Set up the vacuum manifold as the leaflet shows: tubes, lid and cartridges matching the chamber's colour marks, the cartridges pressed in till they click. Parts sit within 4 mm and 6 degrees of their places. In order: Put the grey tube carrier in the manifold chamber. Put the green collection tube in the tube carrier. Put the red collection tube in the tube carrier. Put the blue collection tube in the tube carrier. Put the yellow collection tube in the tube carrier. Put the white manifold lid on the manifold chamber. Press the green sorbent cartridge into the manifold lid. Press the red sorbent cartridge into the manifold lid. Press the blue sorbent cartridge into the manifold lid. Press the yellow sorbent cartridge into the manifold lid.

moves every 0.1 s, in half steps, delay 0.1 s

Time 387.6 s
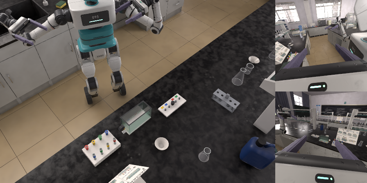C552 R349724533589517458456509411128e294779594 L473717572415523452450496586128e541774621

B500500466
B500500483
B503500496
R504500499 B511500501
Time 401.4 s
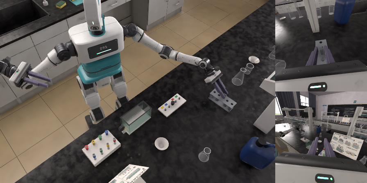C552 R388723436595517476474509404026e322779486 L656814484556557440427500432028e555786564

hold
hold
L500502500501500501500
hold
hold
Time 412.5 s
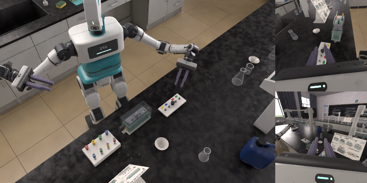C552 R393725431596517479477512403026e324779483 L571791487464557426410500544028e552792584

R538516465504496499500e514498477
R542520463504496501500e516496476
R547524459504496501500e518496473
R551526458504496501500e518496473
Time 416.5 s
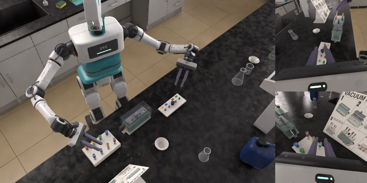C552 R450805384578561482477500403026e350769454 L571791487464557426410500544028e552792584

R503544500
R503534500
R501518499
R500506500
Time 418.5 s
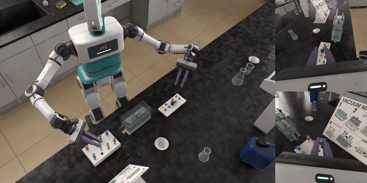C552 R452792385577561482477500403015e350766452 L571791487464557426410500544028e552792584

R550436552499476499500
R564460569500468497500
R572480581501466499500
R575492583500466500500
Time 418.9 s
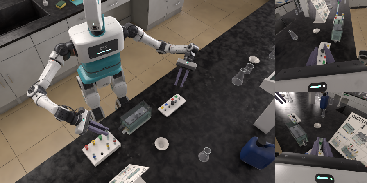C552 R464780398580560496495500400015e356762449 L571791487464557426410500544028e552792584

R576498585500468500500
R576500585500468500500
R574500585500468500500
R572500583501468499500
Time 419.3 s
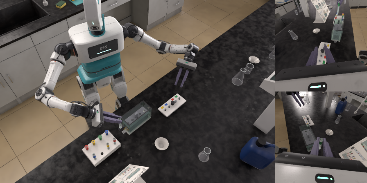C552 R481779417578560516520500402015e367763446 L571791487464557426410500544028e552792584

R574500585501468499500
R575500583500470500500
R574500582500470500500
R572500583500470500500
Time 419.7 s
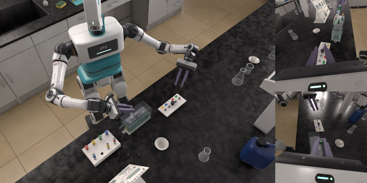C552 R497779436572560535543500410015e383764444 L571791487464557426410500544028e552792584

R572498583499470499500
R565506576499472499500
R554520562500476500500
R537532542500482500500
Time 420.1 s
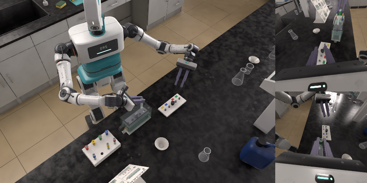C552 R512780453562560550562500422015e402762446 L571791487464557426410500544028e552792584

R518538521
R506532506
R500514500
hold
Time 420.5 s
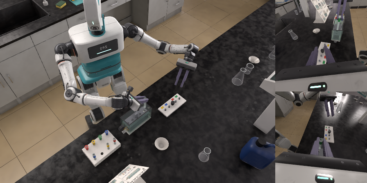C552 R516787457559560553567500426015e408765449 L571791487464557426410500544028e552792584

hold
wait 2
R499520499
R497538497
R499542496
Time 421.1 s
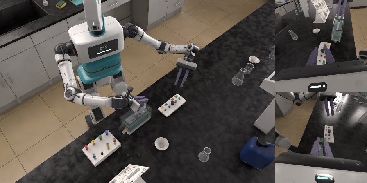C552 R516789457559560553567500425015e408766449 L571791487464557426410500544028e552792584

R499538496500500503500
R500534500
R499534501
R500540500
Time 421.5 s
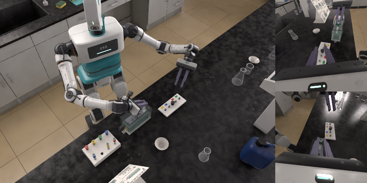C552 R515798457559561553567501426015e408769450 L571791487464557426410500544028e552792584

R500546500
R500546500
R500536500
R500528500
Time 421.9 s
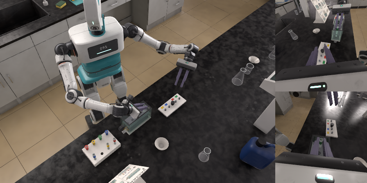C552 R515807457559561553567501426015e407774451 L571791487464557426410500544028e552792584

R500520500
R500512500
hold
hold
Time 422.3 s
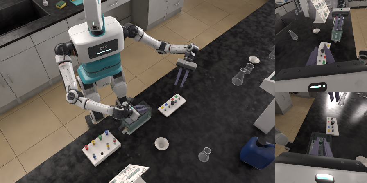C552 R515812457559561553567501426015e408775452 L571791487464557426410500544028e552792584

R500502500500500500515
R500502500500500500511
hold
hold
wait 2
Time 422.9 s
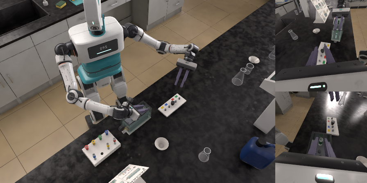C552 R515812457559561553567501426026e408776452 L571791487464557426410500544028e551792584

R500494500
R499476499
R496454496
R489436489500502500500
R479432476499506501500
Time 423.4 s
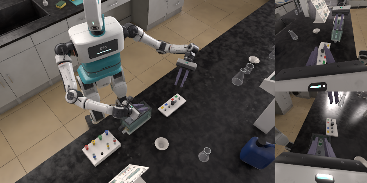C552 R515807456559561553567501426026e407773451 L571791487464557426410500544028e552792584

R459454451494516506500
R442482428492524511500
R432498415492528514500
R429504412492530514500
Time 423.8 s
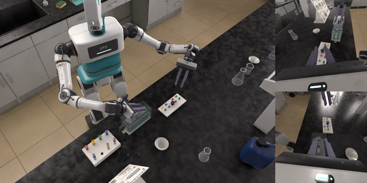C552 R506797446562566543557500418026e398768447 L571791487464557426410500544028e552792584

R428504414492530514500
R428502414493528516500
R428504414496528516500
R426504412496528516500
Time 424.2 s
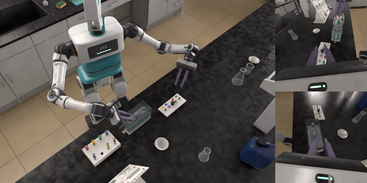C552 R490797426562575525537500407026e384764444 L571791487464557426410500544028e551792584

R425504414494528517500
R429506418496528516500
R443518435499524513500
R459534453499518510500
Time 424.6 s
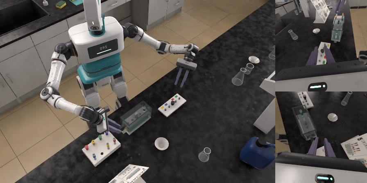C552 R474798407556582509516500401026e376759443 L571791487464557426410500544028e551792584

R480550475
R494556492
R501552499499500501500
R503544500
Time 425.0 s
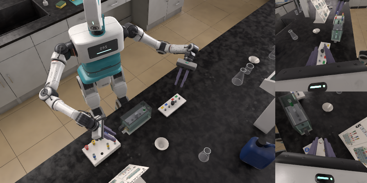C552 R468808401553584505508501400026e374762444 L571791487464557426410500544028e551792584

R503524500
R500508500
hold
hold
hold
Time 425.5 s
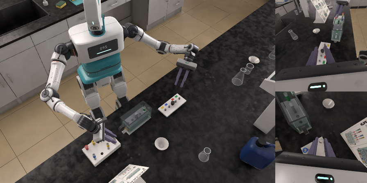C552 R469814401553585504508500400026e375764445 L571791487464557426410500544028e552792584

R500500500500500500474
hold
hold
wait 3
R500488500
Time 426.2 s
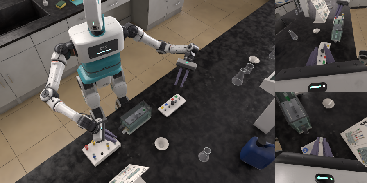C552 R469814401553585504508500400015e375764445 L571791487464557426410500544028e552792584

R500468500
R500442500
R501422501
R504408504
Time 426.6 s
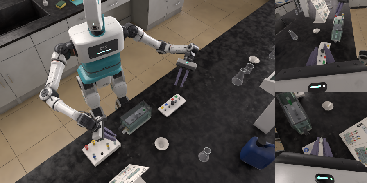C552 R469807401553585504508500400015e375761444 L571791487464557426410500544028e552792584

R513404513
R524412527500494500500
R535430544500484500500
R547454558501476501500
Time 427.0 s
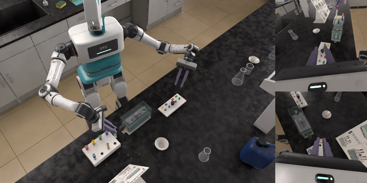C552 R471787404553585505510500400015e378752442 L571791487464557426410500544028e552792584

R557474571503470500500
R562486579501468499500
R564496581499468499500
R564500581500468500500
